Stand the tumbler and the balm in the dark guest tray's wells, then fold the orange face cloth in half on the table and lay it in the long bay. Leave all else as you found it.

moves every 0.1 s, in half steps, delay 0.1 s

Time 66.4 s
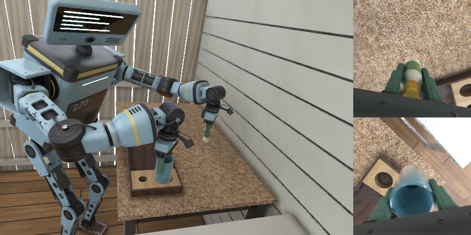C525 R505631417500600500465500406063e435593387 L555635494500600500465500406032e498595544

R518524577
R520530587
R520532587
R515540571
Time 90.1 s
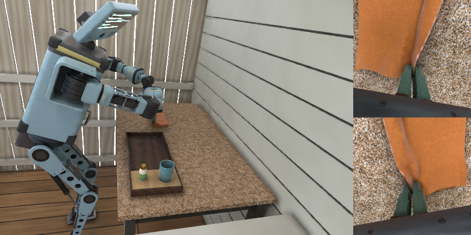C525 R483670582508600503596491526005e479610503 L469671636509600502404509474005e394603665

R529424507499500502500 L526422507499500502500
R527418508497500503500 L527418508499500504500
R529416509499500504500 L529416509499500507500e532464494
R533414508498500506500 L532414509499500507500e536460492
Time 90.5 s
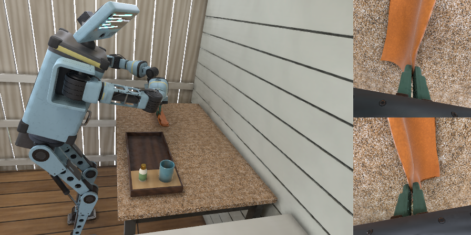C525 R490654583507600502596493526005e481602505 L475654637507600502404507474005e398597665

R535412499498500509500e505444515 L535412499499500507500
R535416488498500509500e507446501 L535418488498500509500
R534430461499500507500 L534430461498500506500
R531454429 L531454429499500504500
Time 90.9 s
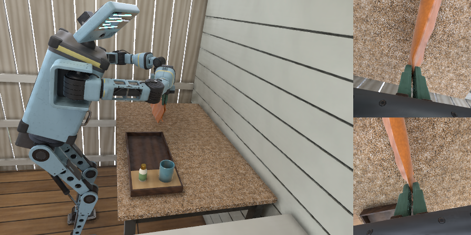C525 R497635582501600501596499527005e482590507 L482635636501600500404501474005e407589661

R525476408499502502500 L528476407
R519492397 L520492398
R514502396 L516500397500502500500
R514502396e517506398 L516502397e549498456
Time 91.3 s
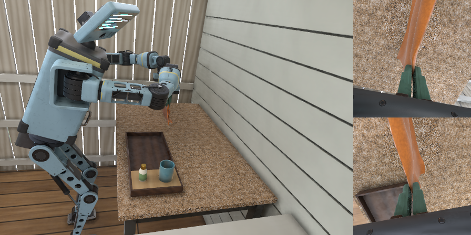C525 R503630561501600500597499526005e489590489 L488631615500600500403500474005e419587654

R516502397e511486396 L516502397
R514502396e503480396 L517500395
R514502396e495494397 L517500395
R514502396e489500403 L517502398
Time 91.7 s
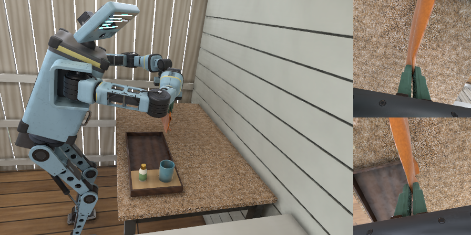C525 R506630538501600500597499526005e491588466 L491631592500600500403500475005e431587643

R514504396499502502500e484502406 L517504398
R516500397e477500408 L517500395498502499500
R514502396e471500411 L516502397
R514502396e466498414 L516502397
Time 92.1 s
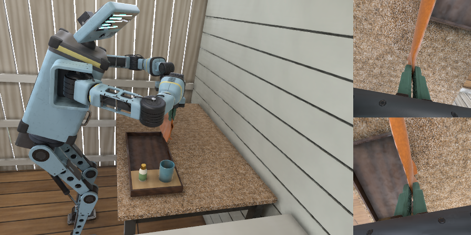C525 R509631515501600500597499525005e487588444 L495631569500600500403500475005e441587627

R514500396e460496415 L517502395
R514500398500502503500e458494421 L517500398
R514504398 L516502400
R515502401 L516500403
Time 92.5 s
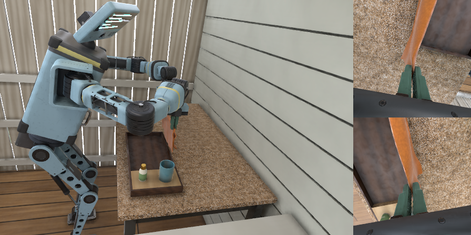C525 R513631492500600500597500524005e479588426 L499632546500600500403500475005e448586608

R510500421 L512500420500502500500
R508500446 L508500446
R504500471 L505500473
hold
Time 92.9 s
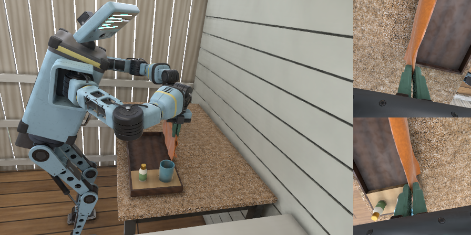C525 R515631476500600500597500524005e471587415 L501632531500600500403500476005e451585590

hold
hold
hold
hold
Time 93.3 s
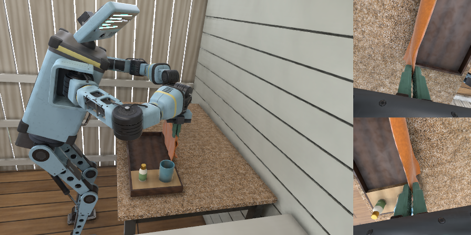C525 R515631476500600500597500524005e470587414 L501631531500600500403500476005e451585589

R500500500
hold
hold
hold
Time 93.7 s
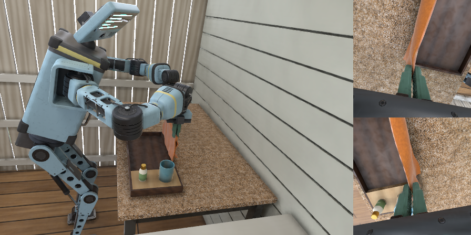C525 R515631476500600500597500524005e470587414 L501632531500600500403500476005e451585589

hold
hold
hold
hold
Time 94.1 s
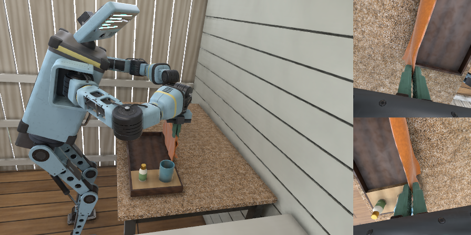C525 R515631476500600500597500524005e470587414 L501632531500600500403500476005e451585589

hold
hold
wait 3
R490510496 L491510498
R478522494 L481522494
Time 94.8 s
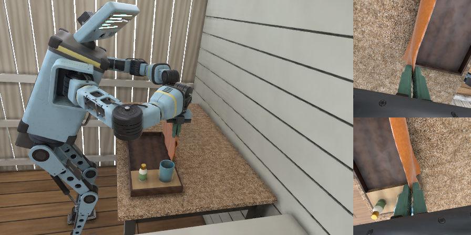C525 R515631476500600500597500524005e470587414 L501632531500600500403500476005e451585589

R468534491 L468536491
R461542490 L460544489
R457546489 L457546489e497526519
R455546487 L457546489e497524516
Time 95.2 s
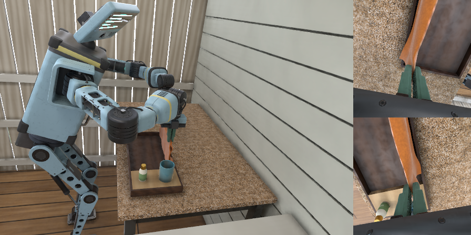C525 R508638474500600500597500524005e466589410 L495639529500600500403500476005e450590592

R455546487 L457548489
R457546489 L457548489
R457546489 L457546489
R457546489 L457548489
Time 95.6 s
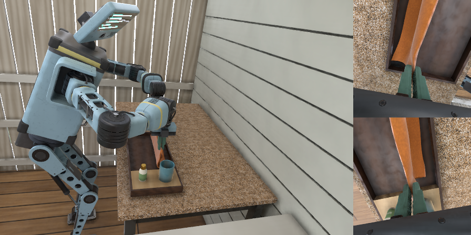C525 R499649471500600500597500524005e460590405 L485649526500600500403500476005e449596595

R455546487 L457548489
R455546487 L457546489
R457542489 L458544487
R460538489 L461540490
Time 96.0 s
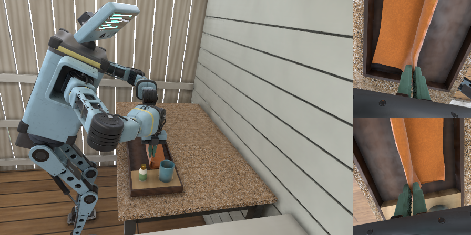C525 R489659469500600500597500524005e455591401 L475659524500600500403500476005e448603596

R464532490 L465534491
R467528492 L467528492
R473520495 L471520493e497508500
R478516494500500500519 L478516494500500500519
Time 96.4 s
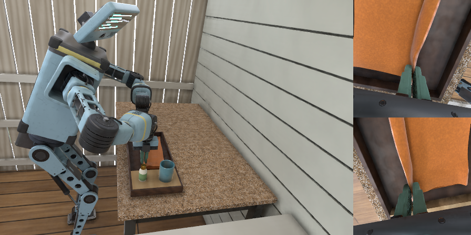C525 R481666467500600500597500524005e451591398 L467667522500600500403500476005e446608596

R487508497 L487508497
R496502499
hold
hold
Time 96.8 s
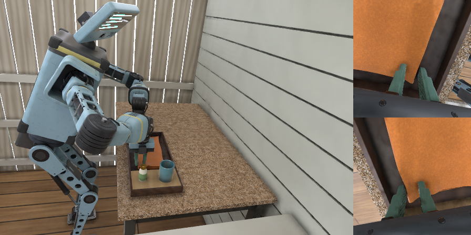C525 R478668466500600500597500524024e450591398 L464669521500600500403500476024e446609596

hold
hold
R493488499 L494488498
R487476497500500500526 L487474497500500500526
R487456497 L487456497
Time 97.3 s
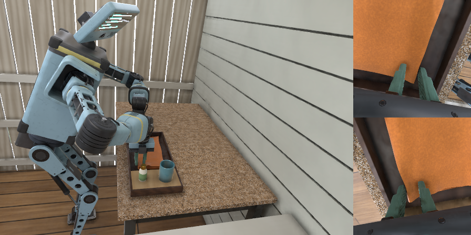C525 R477667466500600500597500524024e449591397 L464668521500600500403500476024e446609596

R491438498 L493438499
R510426501 L509426502
R526424507 L524424505
R536426510 L536424508
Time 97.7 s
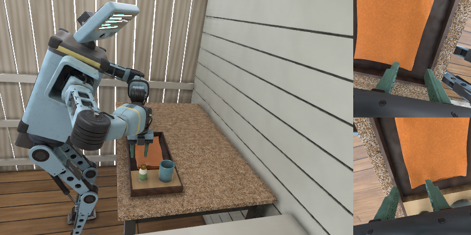C525 R476655466500600500597500524050e447587395 L463655521500600500403500476050e448603597

R540430511 L540430511
R532448509e522492511 L532448509
R520470504 L520468504
R510486501 L509486502
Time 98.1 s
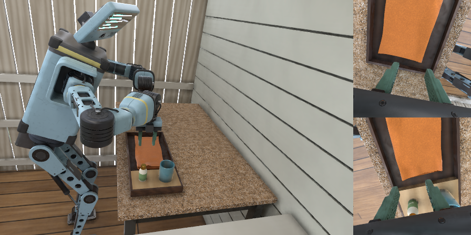C525 R484640468500600500597500524050e451585398 L470641523500600500403500476050e449595597

hold
L500500500
hold
hold
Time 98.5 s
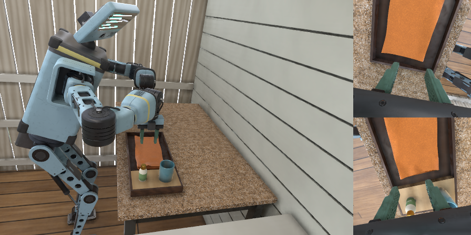C525 R485638468500600500597500524050e452585398 L472639523500600500403500476050e449594597

hold
hold
hold
hold
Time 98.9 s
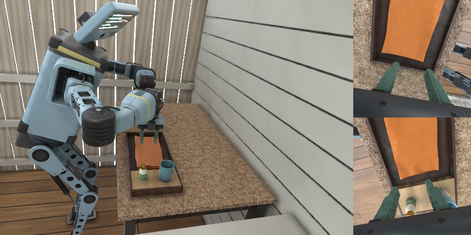C525 R485638468500600500597500524050e452585398 L472639523500600500403500476050e449594597

hold
hold
hold
hold
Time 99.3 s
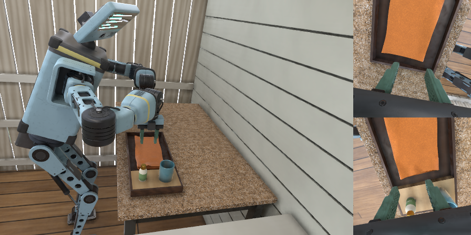C525 R485638468500600500597500524050e452585398 L472639523500600500403500476050e449594597

done
